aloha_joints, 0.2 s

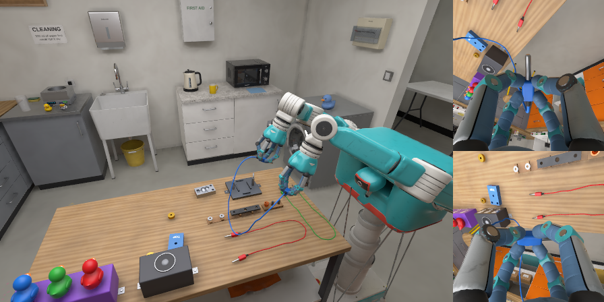R joints 119 21 -67 36 84 -97 -84, 614 -62 356, 41 -2 -91, -50 83 -24, 17, tips 0 -14 121, 16 0 122, 0 16 123, -16 0 122. L joints 118 33 -76 48 -86 94 -146, 615 123 352, 40 3 -92, -91 13 -39, 17, tips 0 14 122, 16 0 122, 0 -16 123, -16 0 122. Torso joints 419. Base. Camera 966 616 829, -25 -82 -51, -95 30 -1
[2.061, 0.576, -1.329, 0.841, -1.509, 1.643, -2.553, 0.13, 0.000, 0.014, 0.122, 0.016, 0.000, 0.122, 0.000, -0.016, 0.123, -0.016, 0.000, 0.122, 2.070, 0.365, -1.168, 0.620, 1.467, -1.694, -1.465, 0.14, 0.000, -0.014, 0.121, 0.016, 0.000, 0.122, 0.000, 0.016, 0.123, -0.016, 0.000, 0.122, 0.419, 0.000, 0.000, 0.000]

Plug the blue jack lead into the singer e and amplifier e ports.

[2.076, 0.594, -1.317, 0.850, -1.473, 1.693, -2.323, 0.02, 0.001, -0.012, 0.104, -0.025, -0.003, 0.082, 0.001, 0.026, 0.079, 0.023, -0.004, 0.085, 2.081, 0.388, -1.139, 0.640, 1.481, -1.759, -1.196, 0.02, -0.001, 0.011, 0.104, -0.023, 0.002, 0.084, -0.001, -0.025, 0.081, 0.024, 0.002, 0.082, 0.419, 0.000, 0.000, 0.000]
